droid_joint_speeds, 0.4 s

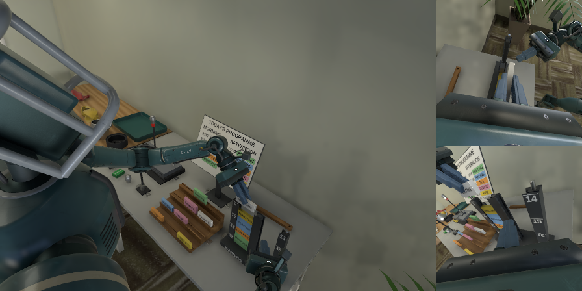R joints 15 13 -11 90 -107 51 -47, 556 -83 197, 56 78 -28, 76 -62 -20, 0. L joints 51 24 -41 87 -105 75 -33, 557 41 288, 20 -68 -70, -96 -29 1, 11. Torso joints 484. Base. Camera 135 -445 897, 44 72 -54, 87 -48 6

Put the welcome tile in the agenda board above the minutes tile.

[0.00, 0.00, 0.00, 0.00, 0.00, 0.00, 0.00, 0.99, 0.00, -0.05, -0.01, -0.22, 0.02, -0.08, -0.20, 1.00, 0.000, 0.000, 0.000, 0.000]
